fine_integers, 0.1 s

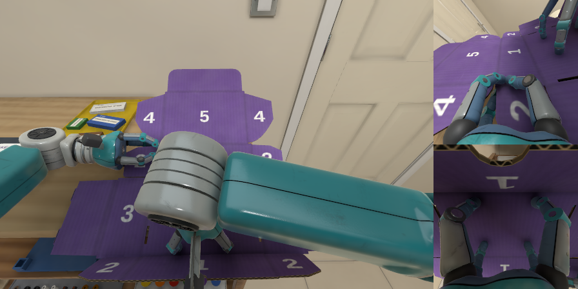R 327 28 18, 31 0 -95, 66 72 22, 105, tips 0 -59 123, 59 0 123, 0 59 123, -58 0 123. L 467 135 68, 17 -97 -20, -97 -20 13, 2, tips 0 8 121, 9 0 122, 0 -7 123, -7 0 123. Base. Head 0 40. Camera 160 0 350, 76 0 -64, 0 -100 0
32716,2778,1824,10652,26370,1721,10477,0,-5899,12318,5938,0,12338,0,5919,12280,-5809,0,12305,46724,13482,6833,15492,-11362,11365,198,0,823,12132,892,0,12202,0,-715,12269,-661,0,12296,0,0,0,7,7008

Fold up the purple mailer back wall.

33086,2578,1084,10974,26886,1248,10502,0,-5924,12314,5938,0,12340,0,5917,12351,-5596,0,12418,46205,13536,6900,14666,-13193,12434,0,0,-1474,10335,-2642,0,8826,0,2817,8756,2973,0,8658,3,0,-2,3,7008
